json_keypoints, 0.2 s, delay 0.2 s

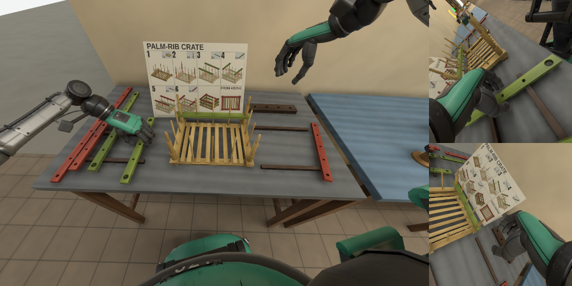R 491 -332 266, 0 0 -100, 94 34 0, 40, tips 14 19 124, 21 74 125, 4 74 125, -12 75 122, -28 77 109. L 524 168 33, 1 0 -100, 30 95 0, 39, tips 15 -20 124, 21 -74 125, 4 -74 125, -12 -75 122, -27 -77 109. Base. Head -14 44. Camera 134 -19 466, 60 -17 -78, -23 -97 3
{"right": {"points": [491.1, -332.6, 385.7, 462.4, -342.4, 265.8, 518.9, -322.3, 265.7], "thumb": [14.5, 19.2, 124.1], "index": [21.2, 74.1, 125.4], "middle": [4.0, 74.1, 124.8], "ring": [-12.4, 75.1, 121.9], "little": [-27.9, 76.6, 109.4]}, "left": {"points": [522.9, 168.2, 153.2, 532.9, 195.9, 33.1, 514.9, 139.5, 33.2], "thumb": [15.3, -19.7, 124.1], "index": [20.9, -73.7, 124.9], "middle": [4.2, -74.2, 125.1], "ring": [-12.4, -75.2, 121.7], "little": [-27.5, -77.2, 109.1]}, "base": [0.0, 0.0, 0.000], "head": [-0.237, 0.772]}

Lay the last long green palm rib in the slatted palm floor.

{"right": {"points": [491.0, -332.7, 385.7, 462.2, -342.5, 265.8, 518.9, -322.3, 265.7], "thumb": [14.6, 19.0, 124.1], "index": [21.2, 74.2, 125.4], "middle": [4.0, 74.2, 124.8], "ring": [-12.4, 75.1, 121.8], "little": [-27.9, 76.8, 109.4]}, "left": {"points": [523.0, 168.1, 146.3, 532.4, 194.6, 26.3, 515.4, 140.9, 26.3], "thumb": [15.3, -21.7, 124.1], "index": [20.9, -71.7, 124.9], "middle": [4.2, -71.2, 125.1], "ring": [-12.4, -72.2, 121.7], "little": [-27.5, -74.2, 109.1]}}
